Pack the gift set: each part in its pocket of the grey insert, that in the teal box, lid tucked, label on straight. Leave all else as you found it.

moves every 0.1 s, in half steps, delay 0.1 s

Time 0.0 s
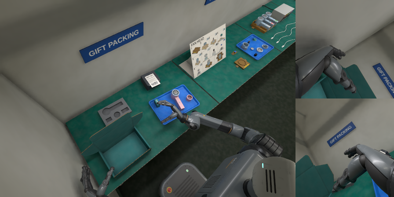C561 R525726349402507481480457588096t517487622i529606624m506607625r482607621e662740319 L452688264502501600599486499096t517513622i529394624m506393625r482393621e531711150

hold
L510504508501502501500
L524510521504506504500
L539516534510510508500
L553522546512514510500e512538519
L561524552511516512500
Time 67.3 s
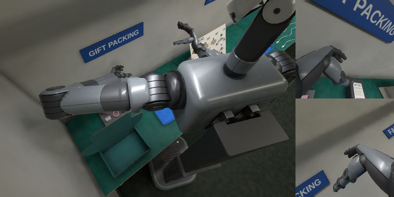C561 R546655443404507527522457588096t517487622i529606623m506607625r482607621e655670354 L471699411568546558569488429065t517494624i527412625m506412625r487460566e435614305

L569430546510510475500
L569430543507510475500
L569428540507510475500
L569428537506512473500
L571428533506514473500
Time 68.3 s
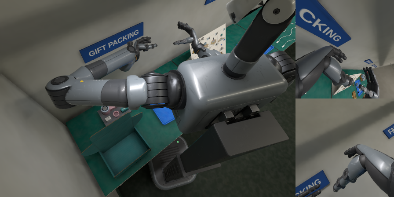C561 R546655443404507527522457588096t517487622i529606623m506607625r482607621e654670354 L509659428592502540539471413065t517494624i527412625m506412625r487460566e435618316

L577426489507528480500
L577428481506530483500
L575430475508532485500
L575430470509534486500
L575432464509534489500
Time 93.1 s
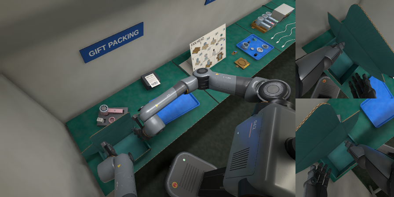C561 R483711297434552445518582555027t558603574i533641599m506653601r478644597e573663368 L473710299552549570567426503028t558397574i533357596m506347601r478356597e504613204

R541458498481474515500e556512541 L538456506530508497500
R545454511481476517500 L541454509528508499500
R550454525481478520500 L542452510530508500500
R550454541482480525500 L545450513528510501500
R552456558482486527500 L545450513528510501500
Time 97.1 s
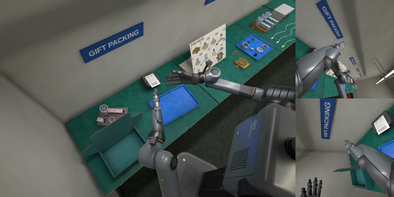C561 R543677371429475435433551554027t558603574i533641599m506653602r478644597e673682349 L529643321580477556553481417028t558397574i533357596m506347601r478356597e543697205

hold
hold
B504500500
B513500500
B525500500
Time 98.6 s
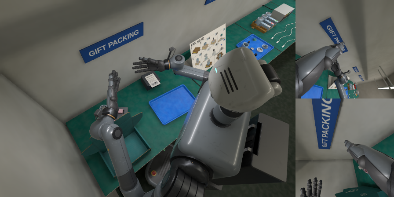C561 R496678395429475434433551554027t558603574i533641599m506653602r478644597e624682374 L482643345580477556553481417028t558397574i533357596m506347601r478356597e496698232

B522500501
L509496495 B509500500
hold
hold
hold
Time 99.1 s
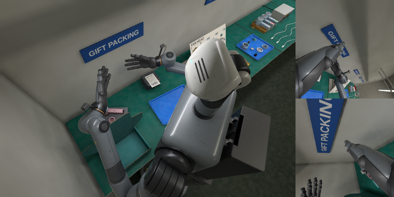C561 R484678401429475434433551554027t558603574i533641599m506653602r478644597e614682378 L470643350580477556553481417028t558397574i533357596m506347601r478356597e487698236

hold
hold
Rt502499500i500499501 B500500500
Rt517484510i499492508m500495505r500496504
Rt522456528i498480517m500482515r504456522
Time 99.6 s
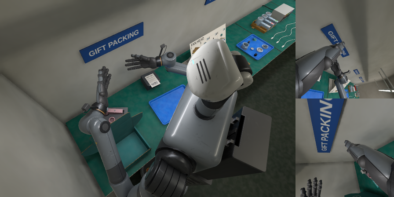C561 R484678400429475434433551554027t558603574i533641599m506653602r478644597e615682378 L471643350579477556553481417028t558397574i533357596m506347601r478356597e487698236

Rt503427543i497477517m500465520r508412508
Rt462410541i497476514m500463517r508407471
Rt445424524i498483509r504442450
Rt453457507m500487503r501480463
Rt477477497
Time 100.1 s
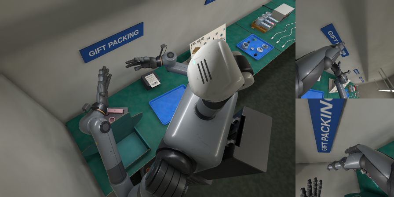C561 R484678400429475434433551554085t545510625i529610622m506613624r487543584e615682378 L471643350579477556553481417028t558397574i533357596m506347601r478356597e487698236

Rt487490497r500499494
Rt493502500i500498501m500497500
R489492488497506497500t495509501i499493501m500492500
R474482472497512494500i499489500m500488500
R457486453500516492500t500505500i499490500m500488500
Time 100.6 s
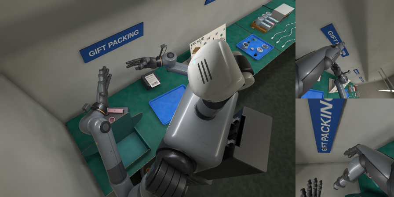C561 R484677399427475436434552555093t517493624i529601625m506605625r487540567e615682379 L471643350579477556553481417028t558397574i533357596m506347601r478356597e487698236

R439498439505520487500t500504500i500497500m500495500
R441510441508516488500t500504500i500498500m500495500
R451522452510508491500t500507501i500496500r500500499e438382640
R459528464512506492500t500501500i500501500m500499500r500500499e418394615
R458538468517506490500t500505500i500499500m500497500e407434582
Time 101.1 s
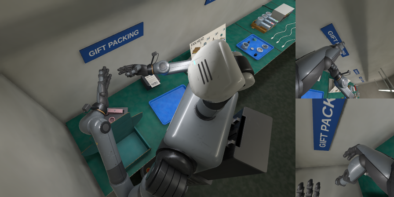C561 R469678385418485445446554565073t517502624i528591625m506592625r487540567e608662405 L471643350579477556553481417028t558397574i533357596m506347601r478356597e488698236

R451552464523506487500t500515499i500494500m500492499r500500498
R447564456525502486500t500502500i500499500m500497500r500500501
R444570453526500484500t500494499m500502500r500500501
R444572453526498484500t500490500
R447574454528496483500m500503500e405532503
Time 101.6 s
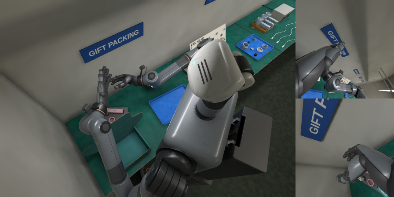C561 R457691376415502447454546576061t517510624i527589625m506587624r487540566e583661417 L471643350579477556553481417028t558397574i533357596m506347601r478356597e487698236

R448574455529498484500e394512505
R448574461532498485500e385502502
R451572464532498482500e388498493
R455568468532500482500e393498484
R464560476531502483500e403494480
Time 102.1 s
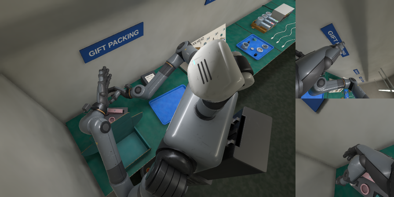C561 R441714364419532450458528586072t517502624i528591625m506591624r487540567e555665417 L471643350579477556553481417028t558397574i533357596m506347601r478356597e487698236

R475552487531504483500e419490479
R490538504531508483500e439486483
R505522520531512483500e454476491
R513524529526514484500e455470492
R510542532523514487500e451478485
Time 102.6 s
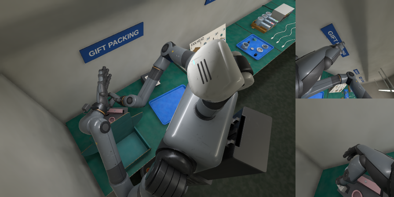C561 R436728363424556468466507594072t517502624i528591625m506591624r487540567e534662412 L471643350579477556553481417028t558397574i533357596m506347601r478356597e488698236

R500552524519510491500e452490476
R491550511509504495500e457498474
R490534501503502497500e471500480
R496514498e488504490
Re497502497
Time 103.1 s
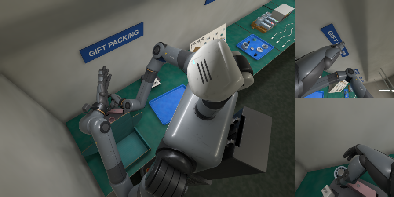C561 R436740369426565482473496596072t517502624i528591625m506591624r487540567e523659407 L471643350579477556553481417028t558397574i533357596m506347601r478356597e488698236

hold
hold
R492520497e485504487
R483538494e470506473
R481544491e473516468
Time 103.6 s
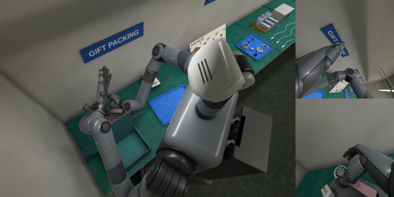C561 R435742368426565482474496596072t517502624i528591625m506591624r487540567e522660406 L471643350579477556553481417028t558397574i533357596m506347601r478356597e487698236

R483542494
R489538497
R493530498
R496518498
hold
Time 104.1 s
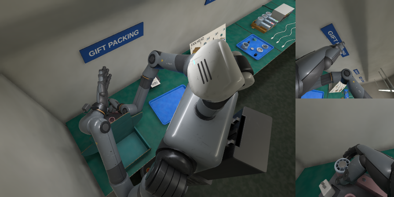C561 R431752367426565482473496596072t517502624i528591625m506591624r487540567e517665398 L471643350579477556553481417028t558397574i533357596m506347601r478356597e487698236

hold
hold
Rt500502500i500499500m500497500
Rt500504500i500497500m500495500
Rm500495500
Rt500504500i500497500m500495500
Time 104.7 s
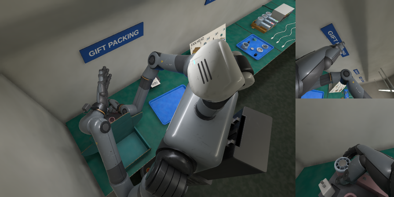C561 R431753367426565482473496596071t517503624i528590625m506590624r487540567e517666398 L471643350579477556553481417028t558397574i533357596m506347601r478356597e488698236

Rt500504500i500497500m500495500
Ri500497500m500495500
Rt500504500i500497500m500495500
Rt500504500i500497500m500499500
Ri500496500m500501500
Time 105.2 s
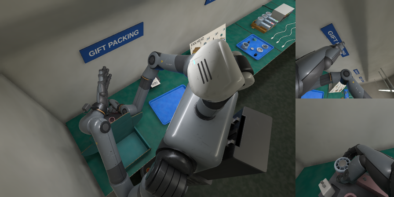C561 R431753367426565482473496596058t517509624i527585625m506582625r487540567e517666398 L471643350579477556553481417028t558397574i533357596m506347601r478356597e488698236

Rt500499500i500496500
Ri500496500
Ri500495500
Rt500509499i500496499m500496499r500500499
Rt501520498i499492499m500491499r500500497
Rt502528495i499489498m500487497
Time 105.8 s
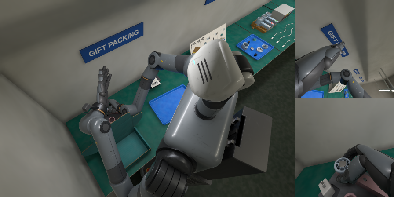C561 R431753367426565482473496596056t517509624i527580625m506582625r487540567e517666398 L471643350579477556553481417028t558397574i533357596m506347601r478356597e488698236

Rt502526496i499487498r500500497
Rt502527495i499485498m500486497r500500497
Rr500500497
Rr500500497
R500498500r500500497
R500492500499500499500
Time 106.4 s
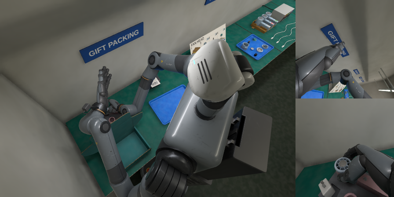C561 R431753367426565482473496596050t516513624i526579625m506580624r487540561e517666398 L471643350579477556553481417028t558397574i533357596m506347601r478356597e488698236

R501486501497500494500t503527495r500501498
R500486503496500493500
R500492503496500493500
R501496501495500491500r500501499
R500496500496500490500e490480504
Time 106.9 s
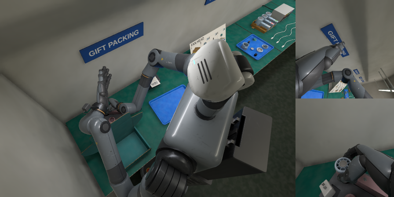C561 R431751367429568480473500596050t516513624i526579625m506580624r487541558e517663400 L471643350579477556553481417028t558397574i533357596m506347601r478356597e488698236

R499496501498502491500e483474499
R500496500496502493500
R501496501497500494500e494486503
Re496490501
hold
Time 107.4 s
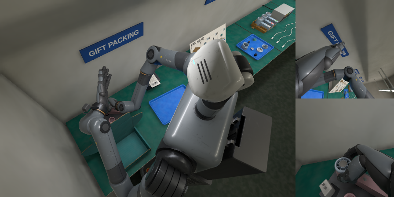C561 R431751367434572478475505597050t516513624i526579625m506580624r487542557e515658401 L471643350579477556553481417028t558397574i533357596m506347601r478356597e488698236

hold
R499502501500500494500
R499506501501500489500
R499506501500500492500
R501508501
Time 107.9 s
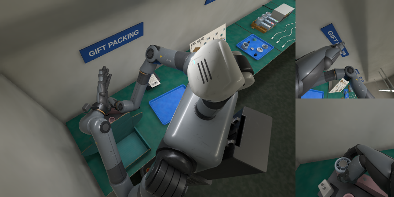C561 R431751368438575478474506596050t516513624i526579625m506580624r487542557e514657400 L471643350579477556553481417028t558397574i533357596m506347601r478356597e488698236

R503506503501500499500
R501504501504500499500t505527495r500501499
R500506500507500499500
R500510494508500500500
R502514493508500500500
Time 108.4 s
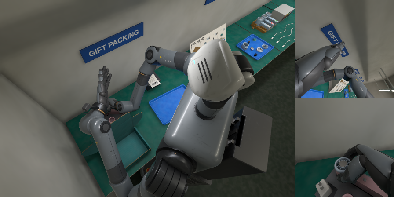C561 R431753368439577481474504597050t518512624i526579625m506579624r486543556e513658399 L471643350579477556553481417028t558397574i533357596m506347601r478356597e488698236

R502516496506500500500
R502510496
hold
hold
R500488500t502527495
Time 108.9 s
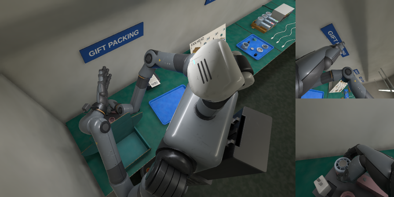C561 R431757367439577484474500597050t518512624i526579625m506579624r486543556e512661396 L471643350579477556553481417028t558397574i533357596m506347601r478356597e488698236

R500476500
R500474503494500500500
R500476503492500500500
R500480503492500500500
R500482503492500500500e495474510
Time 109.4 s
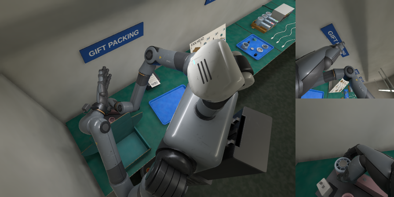C561 R431752367439577481474503597050t517512624i526579625m506579624r486543556e513657399 L471643350579477556553481417028t558397574i533357596m506347601r478356597e488698236

hold
hold
R501498499
hold
R501500501
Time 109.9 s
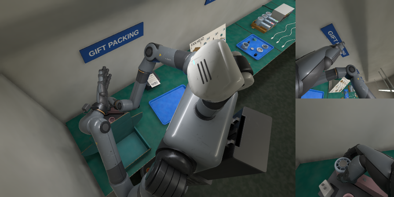C561 R431749368439576478474507596050t517512624i526579625m506579624r486543556e512653401 L471643350579477556553481417028t558397574i533357596m506347601r478356597e487698236

R500510500503500500500
R501518499503498500500
R501514499
R500510500
R501506501503500500500
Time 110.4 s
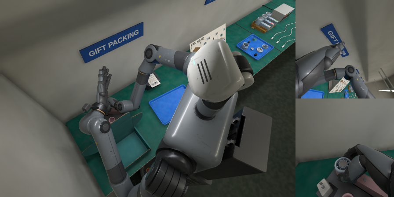C561 R431752368439576479474505596050t517512624i526579625m506579624r486543556e512655399 L471643350579477556553481417028t558397574i533357596m506347601r478356597e487698236

R501504501504500499500
R500506500507500499500
R500510497508500500500
R502514493508500500500
R500516494506500500500
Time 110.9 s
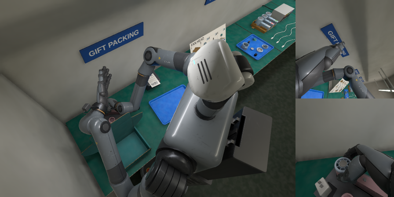C561 R431754368439577482473501596050t517512624i526579625m506579624r486543556e511657397 L471643350579477556553481417028t558397574i533357596m506347601r478356597e487698236

R500510497
hold
hold
R504498510500494500500
R509498522500486500500
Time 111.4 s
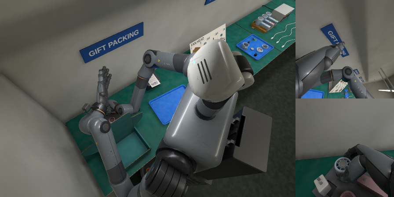C561 R431757367439578484473498596050t517512624i526579625m506579624r486543556e511659395 L471643350579477556553481417028t558397574i533357596m506347601r478356597e487698236

R511498527500484500500
R510500529500484500500
R509498527500484500500
R511498527500484500500
R513498526500482500500
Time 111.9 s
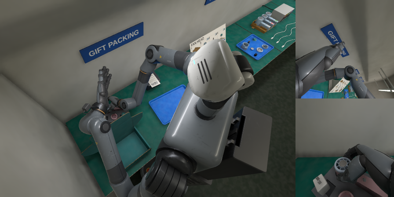C561 R434757373441577476461498592050t518512624i526579625m506579624r486543556e514656401 L471643350579477556553481417028t558397574i533357596m506347601r478356597e487698236

R513500526500482500500
R511500527500484500500t501527495
R511498527499484499500
R511498527501484499500
R513498526501482499500
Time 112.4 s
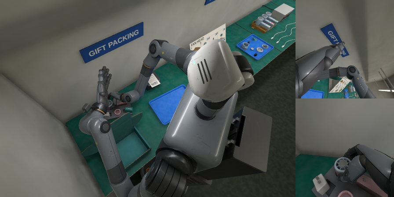C561 R437757380446577467447499585050t518512624i526579625m506579624r486543556e519652407 L471643350579477556553481417028t558397574i533357596m506347601r478356597e487698236

R512498525500482500500
R511498527500484500500
R513498526500484500500
R513498526500484500500
R513498523499484499500
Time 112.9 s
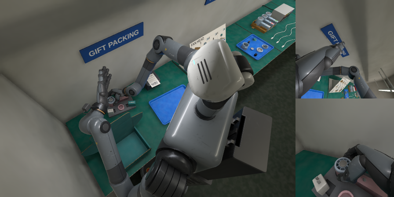C561 R440757387452578460434498575050t517512624i526579625m506579624r486543556e524650412 L471643350579477556553481417028t558397574i533357596m506347601r478356597e487698236

R512500522499486499500
R506500513500492500500
hold
hold
Rt500521497i499489499m500490497
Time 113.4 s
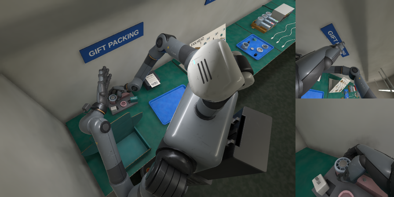C561 R442757391456578455428499569050t517512624i526579625m506579624r486543556e527649414 L471643350579477556553481417028t558397574i533357596m506347601r478356597e487698236

Rt500507500i500496500m500496500
Rt500499500i500501500m500501500
Rt500499500i500501500m500501500
Rt500499500i500502500m500502500
Rt500498500i500502500m500502500
Rt500495500i501506500m500506500r500499502
Rm500506500r500499505
Rt500497500r500499505
Rr500499505
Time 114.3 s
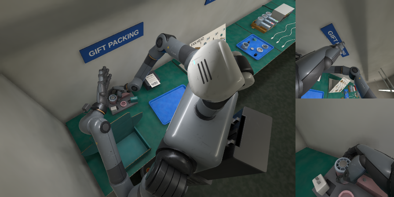C561 R442757391456578455427499569063t517506624i527586625m506586625r487542558e527649414 L471643350579477556553481417028t558397574i533357596m506347601r478356597e487698236

Rr500499505
Rt500501500r500499504
Rr500499503
hold
Rr500500501
R500496500t500502500i500498500m500497500r500500501
R500474500t500504500i500495500m500495500
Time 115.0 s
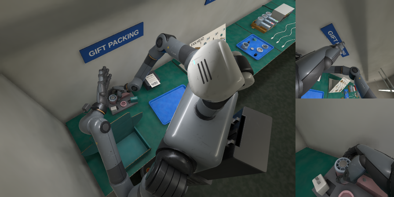C561 R442757391456578455427499569065t517506624i527587625m506588625r487540566e527649414 L471643350579477556553481417028t558397574i533357596m506347601r478356597e487698236

R501448501m500495500
R504430504499506501500t500504500
R508426506496514501500t500503500m500498500
R511454512494524503500t500511499i500495500m500494499r500500498
R515488516493532504500t500501500i500499500m500499500r500500499
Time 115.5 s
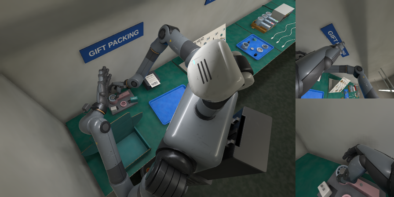C561 R443743392453577457431499573055t517511624i527582625m506582625r487540567e530638418 L471643350579477556553481417028t558397574i533357596m506347601r478356597e487698236

R515504513494536503500m500501500r500500501
R512508508494538500500i500502500r500500501
R508506500494538500500
R507504496494538500500
R505500493496538498500
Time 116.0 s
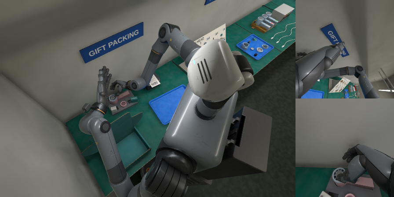C561 R446742395440574470459503591053t517512624i527581625m506582624r487540567e530638418 L471643350579477556553481417028t558397574i533357596m506347601r478356597e487698236

R505500493496538498500
R502500490496538498500
R502500490497538497500
R501498489496538496500
R501498489494538497500
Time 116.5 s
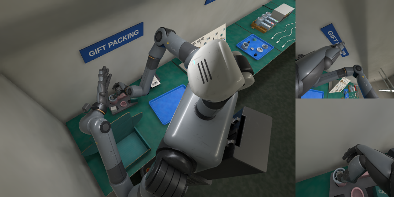C561 R447742394434574488490508599053t517512624i527582625m506582624r487540567e524642414 L471643350579477556553481417028t558397574i533357596m506347601r478356597e487698236

R501496489496538498500
R501496486497536497500
R499496484496536496500
R498494483496538496500
R498492483497538494500
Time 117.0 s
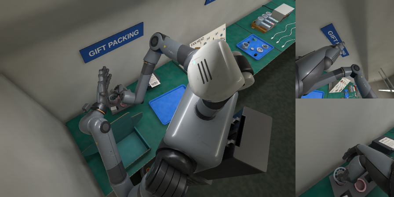C561 R447741391436576510529512595053t517512624i527582625m506582624r487540567e518646409 L471643350579477556553481417028t558397574i533357596m506347601r478356597e487698236

R498492480496538493500
R498490477496536493500
R497488473496536493500
R497486470495536491500
R496484466493536490500
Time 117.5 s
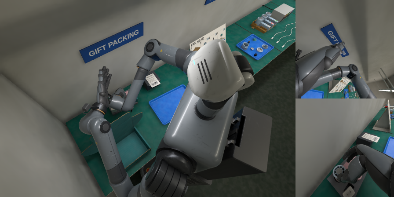C561 R447738386448581528561512578053t517512624i527582625m506582624r487540567e512651401 L471643350579477556553481417028t558397574i533357596m506347601r478356597e487698236

R496480460495536488500
R498478456496536487500e465498453
R497480452495534486500e456480446
R494484452494534484500e455476438
R494504454494532484500e462494432
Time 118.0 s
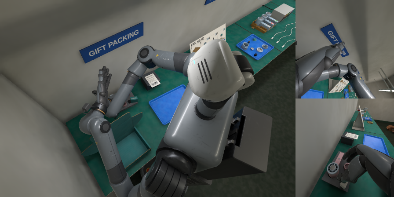C561 R447734375469587538585507553053t517512624i527582625m506582624r487540567e503651389 L471643350579477556553481417028t558397574i533357596m506347601r478356597e487698236

R495526462494530487500e474512429
R497540479495520491500e486526443
R497544494497508497500
R500530503499502499500
hold
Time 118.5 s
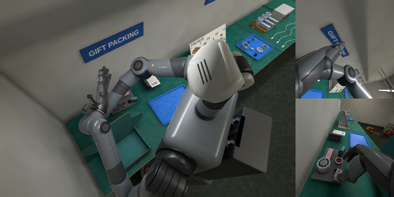C561 R447741367487591539595500532053t517512624i527582625m506582624r487540567e497654373 L471643350579477556553481417028t558397574i533357596m506347601r478356597e487698236

hold
hold
R498522504
R495544510
R494554511
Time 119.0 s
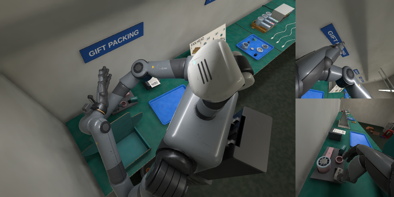C561 R446744368487591539595500532053t517512624i527582625m506582624r487540567e497656371 L471643350579477556553481417028t558397574i533357596m506347601r478356597e487698236

R495552510500500500500
R498544507
R498534504
R500518503
hold
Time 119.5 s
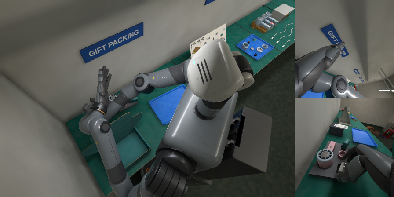C561 R445756370488591539595499532053t517512624i527582625m506582624r487540567e500667359 L471643350579477556553481417028t558397574i533357596m506347601r478356597e487698236

R499500501
hold
hold
Rt500503500i500497500m500497500
Rt500505500i500495500m500495500
Rt500506500m500495500
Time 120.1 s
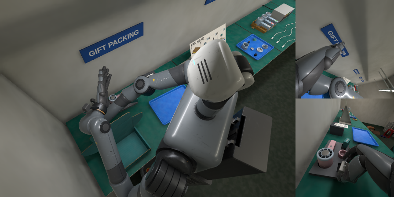C561 R445757371487591539595499532053t517512624i527581625m506581625r487540567e500667358 L471643350579477556553481417028t558397574i533357596m506347601r478356597e487698236

Ri500495500m500495500
Rt500504500i500495500m500495500
Rt500504500i499495500m500495500
Rt500504500i499495500m500495500
Rt500505500i499494500m500495500
